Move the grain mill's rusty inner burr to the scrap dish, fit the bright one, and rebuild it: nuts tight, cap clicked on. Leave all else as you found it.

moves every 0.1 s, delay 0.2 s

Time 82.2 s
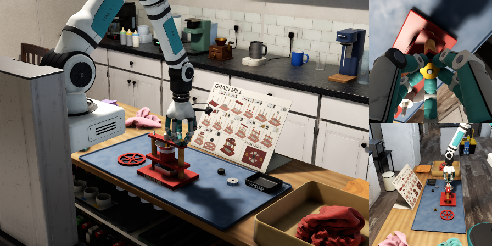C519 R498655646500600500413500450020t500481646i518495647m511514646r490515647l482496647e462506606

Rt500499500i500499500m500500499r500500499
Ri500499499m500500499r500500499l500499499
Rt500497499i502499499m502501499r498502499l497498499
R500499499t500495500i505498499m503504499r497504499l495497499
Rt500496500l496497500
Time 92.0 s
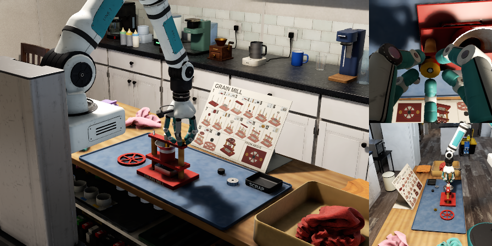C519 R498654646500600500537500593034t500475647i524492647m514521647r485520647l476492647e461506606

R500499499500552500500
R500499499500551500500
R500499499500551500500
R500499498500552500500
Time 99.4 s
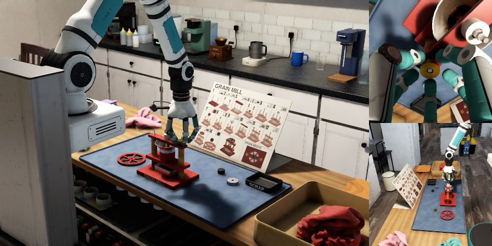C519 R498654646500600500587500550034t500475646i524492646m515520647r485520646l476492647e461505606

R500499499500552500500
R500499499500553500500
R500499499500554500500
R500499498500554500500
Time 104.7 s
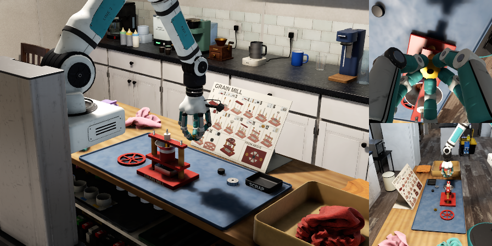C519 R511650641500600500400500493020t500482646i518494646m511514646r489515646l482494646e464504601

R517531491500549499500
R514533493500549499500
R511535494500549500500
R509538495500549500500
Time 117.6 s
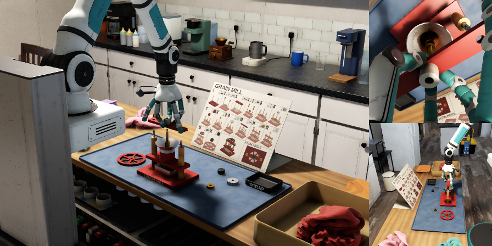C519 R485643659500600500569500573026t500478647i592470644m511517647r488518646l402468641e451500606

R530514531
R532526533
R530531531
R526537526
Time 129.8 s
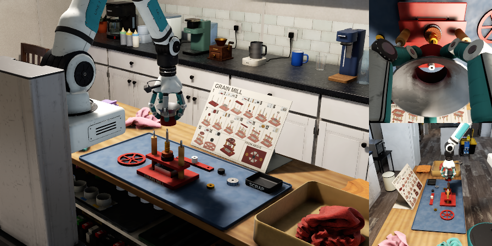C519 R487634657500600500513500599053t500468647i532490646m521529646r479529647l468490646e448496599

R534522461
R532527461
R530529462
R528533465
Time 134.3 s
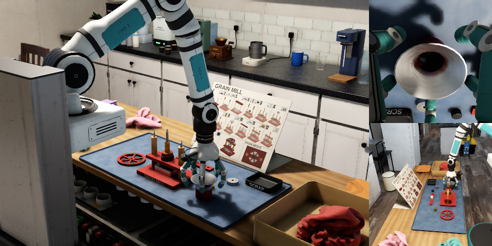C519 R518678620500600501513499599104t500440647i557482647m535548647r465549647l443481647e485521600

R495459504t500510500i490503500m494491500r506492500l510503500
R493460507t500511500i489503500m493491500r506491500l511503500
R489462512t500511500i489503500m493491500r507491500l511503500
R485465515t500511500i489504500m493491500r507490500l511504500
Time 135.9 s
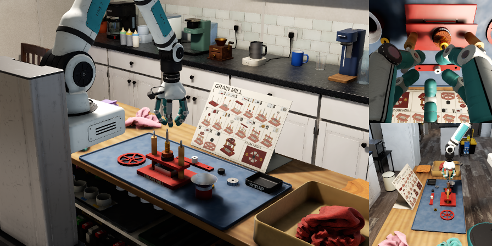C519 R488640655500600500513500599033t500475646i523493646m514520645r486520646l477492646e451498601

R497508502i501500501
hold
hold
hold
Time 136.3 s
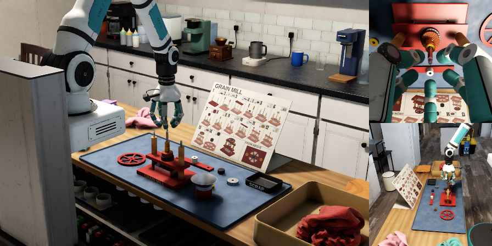C519 R485644659500600500513500599036t500474646i525492647m516521647r485521646l475492646e451500606

hold
R501500498
hold
R501499498
hold
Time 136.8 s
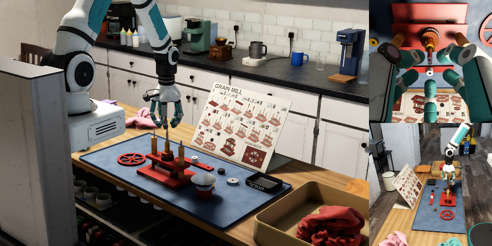C519 R485644659500600500513500599036t500474646i525492647m516521647r485521646l476492647e451500606

hold
hold
R500508498
R500518498
R500529499
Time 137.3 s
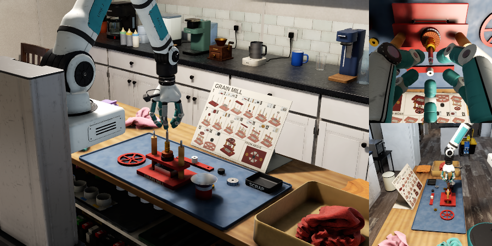C519 R485644659500600500513500599036t500474646i525492647m516521647r485521646l476492647e451501607

R500534499
R500533499
R500526498
R500517498
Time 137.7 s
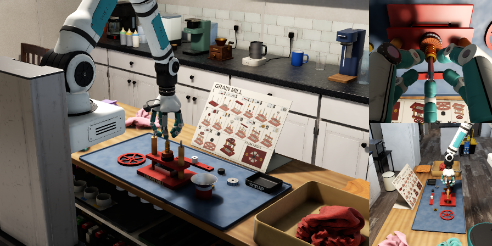C519 R485657659500600500513500599036t500474646i525492647m516521647r485521646l476492647e456509614

R500511498
hold
hold
R500499499
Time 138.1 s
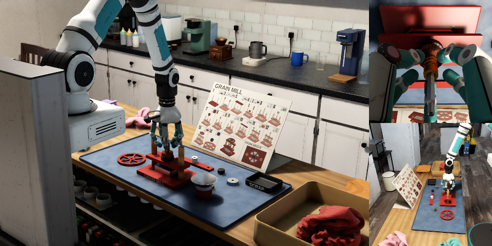C519 R485664659500600500513500599036t500474646i525492647m516521647r485521646l476492647e458512617

Rt500503500i496501500m498497500r502498500l503501500
Rt500505500i495502500m497496500r503497500l505501500
Ri494502500m497496500r503497500l505501500
Rt500505500i494502500m497496500r503496500l505502500
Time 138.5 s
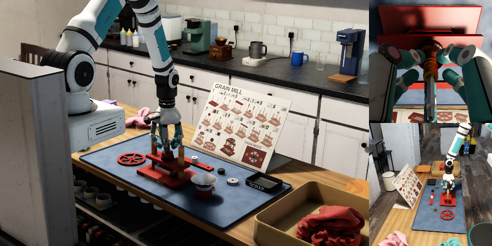C519 R485664659500600500513500599033t500476646i524493647m515520647r485520646l477493647e458512617

Rt500505500i494502500m497496500r503496500l505502500
Rt500505500i494502499m497496500r503496500l505502500
Rt500505500i494502499m496496500r503496500l505502500
Rt500505500i494502500m496495500r503496500l505502500
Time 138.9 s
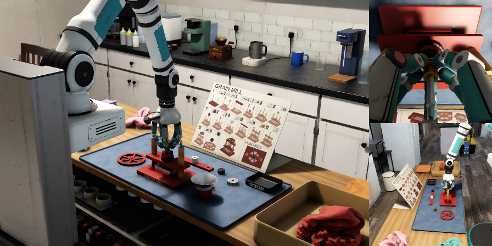C519 R485664659500600500513500599020t500483646i516495647m511514647r489515647l483495647e458512617

Rt500501500i499500500m496495500r500499500l501500500
Rt500502498i495501497m497496497r503496497l505501497
Rt500506497i490503494m495492494r506492495l510503494
Rt500509494i486505491m493490491r508489492l514505491
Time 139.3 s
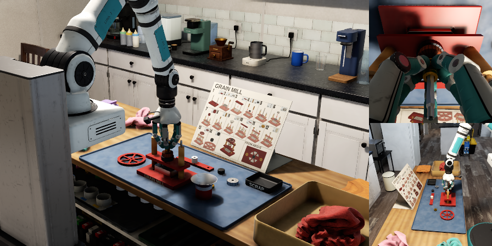C519 R485664659500600500513500599016t500485647i515495648m509512649r490514647l485495648e458512617

R501497498t500509495i487505492r507490493
R500494498m493490493l513504493
R500490499
R500485499
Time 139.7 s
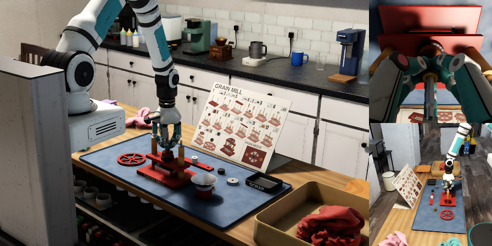C519 R485663659500600500513500599014t500486646i513495647m508512646r491513646l486496646e458512617

R501477499
R500469499
R500464498
R500463498
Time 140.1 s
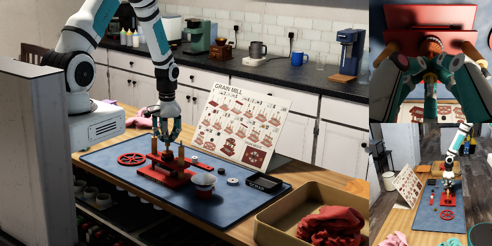C519 R485655659500600500513500599014t500486646i513495647m508512646r491513646l486496647e455506612

R501467499
R500473499
R500482499
hold
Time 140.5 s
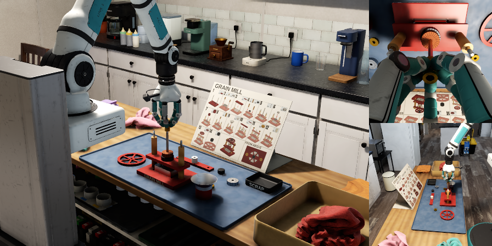C519 R485641659500600500513500599014t500486646i513495647m508512646r491513646l486496647e450499604

hold
hold
R500496507
R499495518
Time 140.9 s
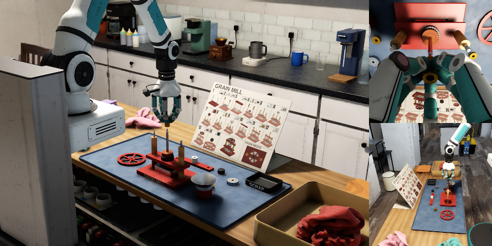C519 R485639659500600500513500599014t500486646i513495647m508512646r491513646l486496647e449498603

R499506531
R499522538
R498531541
R498534540t500507496i488506493l513503493
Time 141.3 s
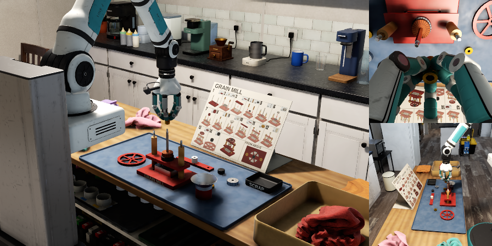C519 R485641669500600500513500599014t500486646i513495647m508512646r491513646l486496647e450501608

R498536537
R498538535
R499540532
R499543529
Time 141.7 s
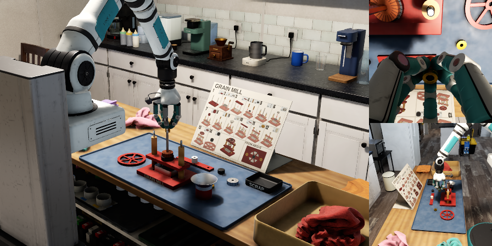C519 R484658688500600499513501599014t500486646i513496647m508512646r491513646l486495647e454520627

R499546524
R499546518
R500541511
R500534505
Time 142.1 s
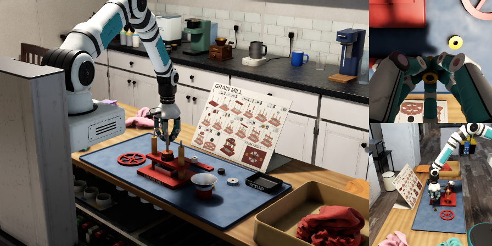C519 R484676698500600499513501599014t500486646i513496647m508512646r491513646l486495647e456534635

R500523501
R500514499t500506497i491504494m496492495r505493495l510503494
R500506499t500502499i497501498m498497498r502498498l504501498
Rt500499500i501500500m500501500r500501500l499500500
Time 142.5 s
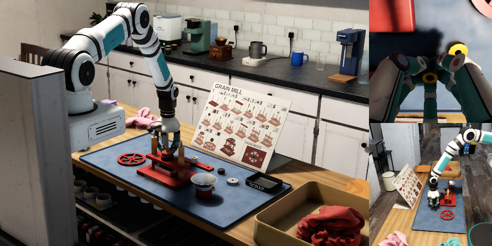C519 R484689701500600500513500599014t500486646i513496647m508512646r491513646l486495647e457547640

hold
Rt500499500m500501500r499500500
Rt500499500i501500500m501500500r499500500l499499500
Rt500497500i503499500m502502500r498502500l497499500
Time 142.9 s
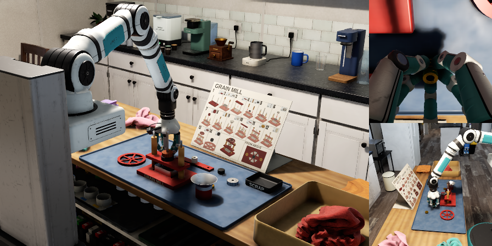C519 R484690701500600500513500599017t500484646i515495647m509513647r490514646l484495647e457549641

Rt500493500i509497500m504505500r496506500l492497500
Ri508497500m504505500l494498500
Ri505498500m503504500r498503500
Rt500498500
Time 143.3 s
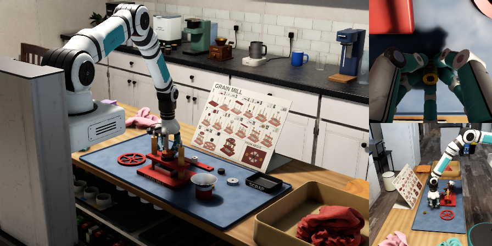C519 R484690701500600500513500599026t500479646i520494647m512516647r487517646l480493647e457549641

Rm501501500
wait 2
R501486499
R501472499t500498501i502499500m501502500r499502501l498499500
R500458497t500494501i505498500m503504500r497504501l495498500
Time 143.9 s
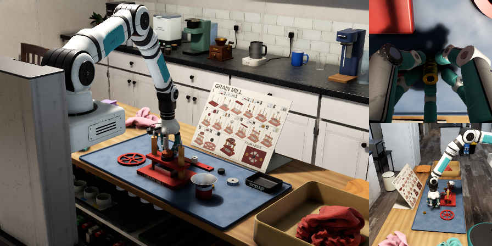C519 R484690701500600500513500599032t500476646i523493647m514519647r486519646l477493647e457549641

R500451494t500491500i508498500m505507500r495507500l492497500
R501446491t500491500i509497500m506508500r495508500l491497500
R501447485i506498500
R501451477r498503500
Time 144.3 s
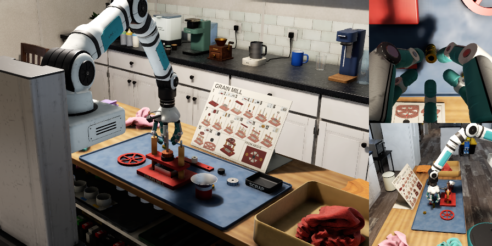C519 R484674700500600501513499599041t500471647i527491647m516523647r483523647l473491647e456536637

R501455469m501501500
R502461462
R503466457
R503470454499500500500
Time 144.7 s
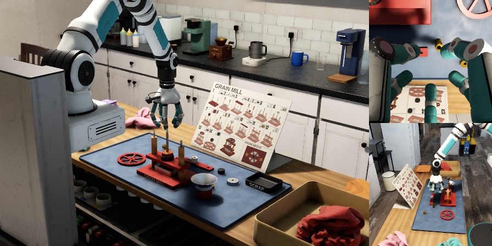C519 R484654691500600501513499599054t500465647i533489647m521528647r480528647l467489647e453518626

R503474453
R502483452
R502493455
R502507468
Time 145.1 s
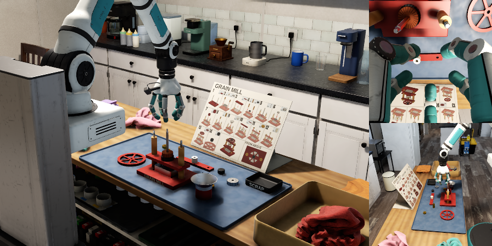C519 R485641673500600501513499599054t500465647i533489647m521528647r480528647l467489647e450503611

R501516483
R500514493
hold
hold
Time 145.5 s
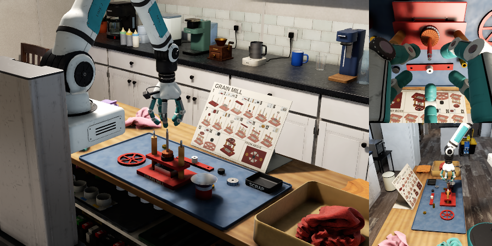C519 R485642659500600500513500599054t500465647i533489647m521528647r480528647l467489647e450500606

hold
hold
R501511499
R501524499
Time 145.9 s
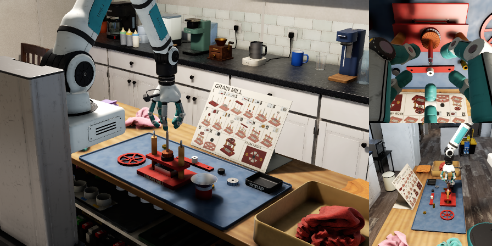C519 R485644659500600500513500599054t500465647i533489647m521528647r480528647l467489647e451500606

R501538499
R500545499
R499544498
R500536498
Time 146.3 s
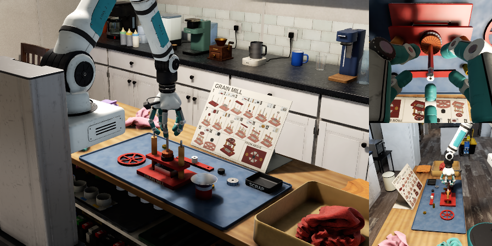C519 R485653659500600500513500599054t500465647i533489647m521528647r480528647l467489647e454506612

R500525498
R500516498
R500507499
hold
